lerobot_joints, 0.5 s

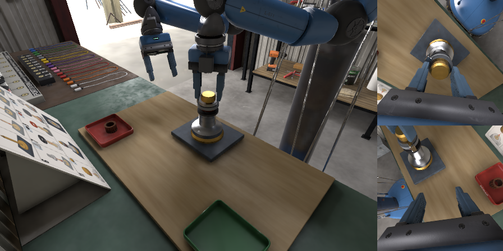R joints 27 13 96 37 -109 96, 506 -287 159, 19 54 -82, 94 -34 0, 66. L joints -36 29 79 0 -108 67, 503 -90 162, 0 0 -100, -51 86 0, 48. Torso joints 806. Base. Camera 886 257 441, -53 -60 -60, -73 68 -3
{"right_j1.pos": 26.5, "right_j2.pos": 12.7, "right_j3.pos": 96.5, "right_j4.pos": 36.9, "right_j5.pos": -109.4, "right_j6.pos": 95.9, "right_grip.pos": 70, "left_j1.pos": -35.8, "left_j2.pos": 29.2, "left_j3.pos": 79.1, "left_j4.pos": 0.1, "left_j5.pos": -108.4, "left_j6.pos": 66.5, "left_grip.pos": 51, "t1.pos": 805.6, "forward.pos": 0.0, "left.pos": 0.0, "turn_left.pos": 0.0}

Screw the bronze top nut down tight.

{"right_j1.pos": 26.5, "right_j2.pos": 12.7, "right_j3.pos": 96.5, "right_j4.pos": 36.9, "right_j5.pos": -109.4, "right_j6.pos": 95.9, "right_grip.pos": 70, "left_j1.pos": -35.8, "left_j2.pos": 29.3, "left_j3.pos": 79.0, "left_j4.pos": 0.1, "left_j5.pos": -108.4, "left_j6.pos": 96.0, "left_grip.pos": 30, "t1.pos": 805.6, "forward.pos": 0.0, "left.pos": 0.2, "turn_left.pos": 0.0}
